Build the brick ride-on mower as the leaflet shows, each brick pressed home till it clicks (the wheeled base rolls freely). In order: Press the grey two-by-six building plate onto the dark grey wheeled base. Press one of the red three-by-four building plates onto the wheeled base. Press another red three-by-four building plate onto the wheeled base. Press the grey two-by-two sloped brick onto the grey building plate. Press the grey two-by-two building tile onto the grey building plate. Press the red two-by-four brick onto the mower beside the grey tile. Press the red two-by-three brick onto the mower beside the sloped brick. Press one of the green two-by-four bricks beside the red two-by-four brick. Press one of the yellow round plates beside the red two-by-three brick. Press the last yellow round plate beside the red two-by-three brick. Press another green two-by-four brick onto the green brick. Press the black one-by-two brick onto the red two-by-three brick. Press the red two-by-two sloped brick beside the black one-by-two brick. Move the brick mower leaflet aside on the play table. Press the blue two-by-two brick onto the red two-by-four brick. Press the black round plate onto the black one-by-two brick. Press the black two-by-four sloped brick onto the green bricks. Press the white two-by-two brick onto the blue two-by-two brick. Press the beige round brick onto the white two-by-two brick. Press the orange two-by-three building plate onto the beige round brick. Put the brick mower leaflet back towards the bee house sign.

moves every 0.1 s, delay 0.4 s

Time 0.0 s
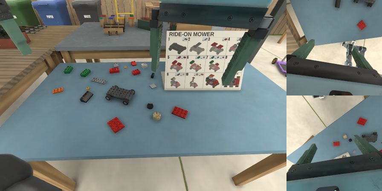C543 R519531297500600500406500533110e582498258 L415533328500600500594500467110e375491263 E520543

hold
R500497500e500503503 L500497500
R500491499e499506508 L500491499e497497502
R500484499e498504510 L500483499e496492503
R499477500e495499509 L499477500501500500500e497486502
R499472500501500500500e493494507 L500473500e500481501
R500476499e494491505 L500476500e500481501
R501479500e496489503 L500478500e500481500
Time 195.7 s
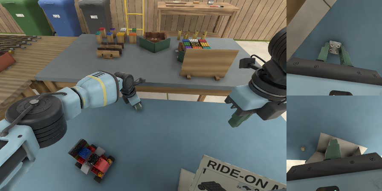C546 R562576297500600500598500521000e634533270 L492634361526596513544500410031e437559291 E493546

L483484448499517500500e452482489
R500500500 L478481444500519500500e451482485
L473480441500521500500e450484480
L467480442499522500500e451485476
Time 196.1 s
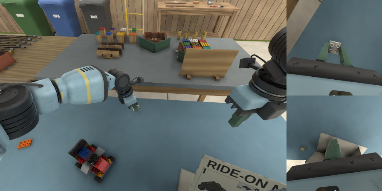C546 R562576297500600500598500521000e634533270 L489627349528595510531500405031e419551290 E493546

L462480444499522501500e454486473
L456480449499522501500e453488467
L451480455499522500500e454490462
L448481460499521500500e456492458
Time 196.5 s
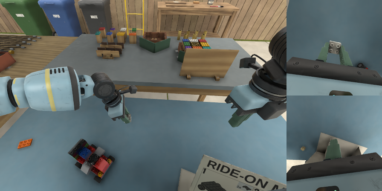C546 R562576297500600500598500521000e634533270 L478618325530595502503501400031e397543282 E493546

L448484463499520500500e460495456
L460494473500515500500e473499466
L478508485500509501500
L491512495
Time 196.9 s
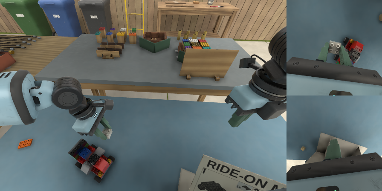C546 R562576297500600500598500521000e634533270 L459610304529595492472501404031e377539266 E493546

L498507499499501500500
hold
hold
L500500500
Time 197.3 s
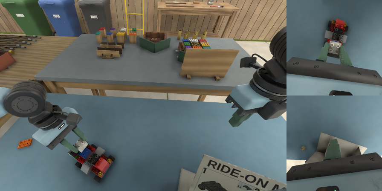C546 R562576297500600500598500521000e634533270 L445609294526596487454500411031e370539256 E493546

L500503500500501500500
L501507499
L501512499
L500514499
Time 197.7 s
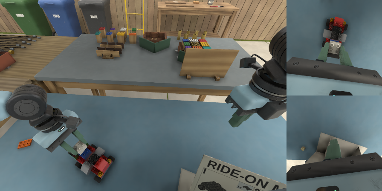C546 R562576297500600500598500521000e634533270 L445610293526595486454500411031e370539256 E493546

L499511500
L499506501
L499503500
L499502500
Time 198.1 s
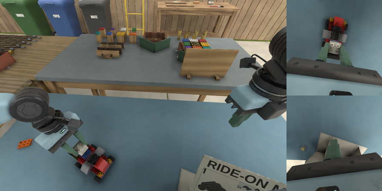C546 R562576297500600500598500521000e634533270 L445613293526595486453500412031e370542257 E493546

L499502500
L500502500
L500502500
hold
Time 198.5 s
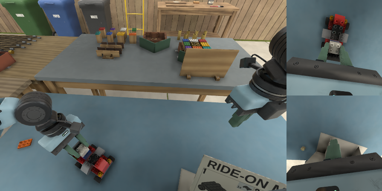C546 R562576297500600500598500521000e634533270 L445616293526595486453500412031e370542257 E493546

L500501501
L500501502
L501501502
hold
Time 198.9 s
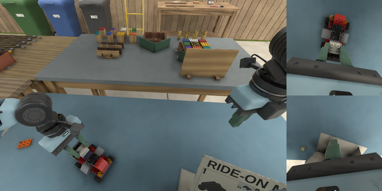C546 R562576297500600500598500521000e634533270 L444617293526595486453500412031e370543257 E493546

L500501500
L499502499
L499504499
L500507500
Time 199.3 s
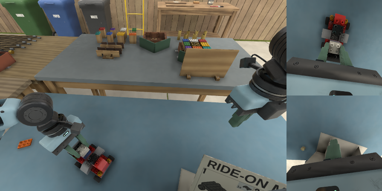C546 R562576297500600500598500521000e634533270 L445617294526595486453500412031e371543257 E493546

L500509500
L500509500
hold
hold
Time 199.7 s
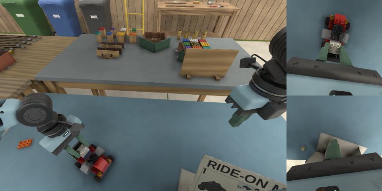C546 R562576297500600500598500521000e634533270 L444617294527595486453500412031e370543257 E493546

L499504500
L499501500
L500500500
hold
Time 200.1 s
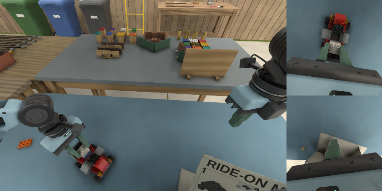C546 R562576297500600500598500521000e634533270 L444618294526595486453500412031e370544257 E493546

hold
hold
hold
L500500500500500500523
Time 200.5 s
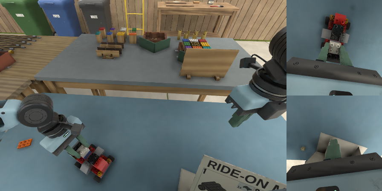C546 R562576297500600500598500521000e634533270 L444618293526595486453500412031e370544257 E493546

hold
hold
hold
L500499500
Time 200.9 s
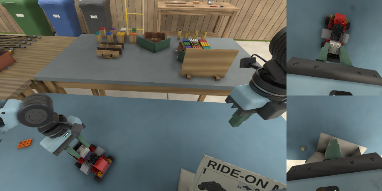C546 R562576297500600500598500521000e634533270 L445618293526595486453500412031e370544257 E493546

L500492500
L502484499500501500500e499490499
L514480495501503502500e506487508
L528481491502506504500e516487520
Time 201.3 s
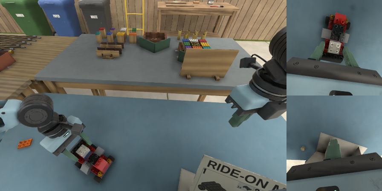C546 R562576297500600500598500521000e634533270 L445618293526595486453500412054e370544257 E493546

L542492486503509505500e527491532
L551506481504511505500e538498540
L553513475504511506500e544501542
L550513471504512506500e550500540
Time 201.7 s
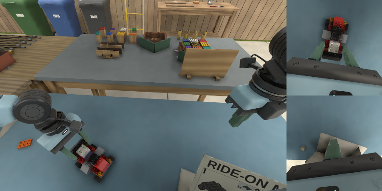C546 R562576297500600500598500521000e634533270 L449611292524596486450500413054e373539261 E493546

L546514465505512505500
L542513460505512505500
L535513454505512505500
L528513451505511505500
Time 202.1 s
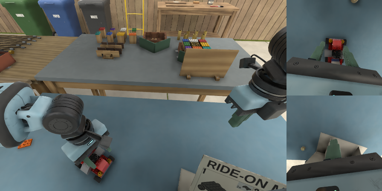C546 R562576297500600500598500521000e634533270 L470614283514598489437500422054e392538278 E493546

L523517453505510504500
L519520459504508503500
L511520475502505501500
L504518491501502500500e514510501
